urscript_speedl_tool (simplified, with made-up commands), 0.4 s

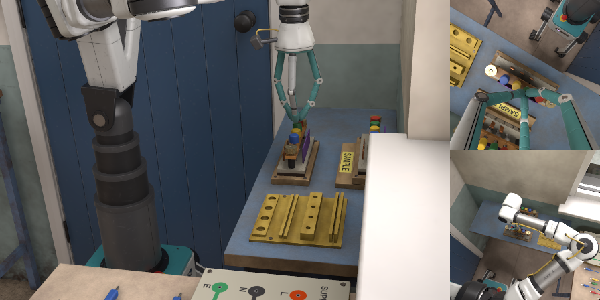R 122 457 1181, 0 100 0, 25 0 97, 2, tips 0 -6 200, 6 4 201, -8 3 200. Base. Camera 569, -3 41 91, 100 7 0

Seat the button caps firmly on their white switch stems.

speedl(in_tool([-0.001, 0.004, 0.028, 0.00, 0.00, 0.00]), a=5)
rq_move(254)
set_thumb([0.000, 0.000, 0.000])
set_index([0.000, 0.000, 0.000])
set_middle([0.000, 0.000, 0.000])
set_base([0.000, 0.000, 0.000])
